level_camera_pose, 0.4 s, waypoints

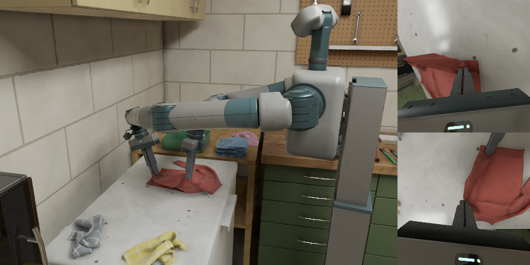R -37 563 1201, -14 99 3, 37 2 93, 3. L -190 605 1324, 31 94 -14, -88 34 32, 4. Base. Camera 665, 0 30 95, 100 -1 0
R491641550486599503537502593003 L453651581531594486412534532004 B500500500

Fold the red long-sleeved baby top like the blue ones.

R494645556483598494545513588004 L452652583531594486412534533005
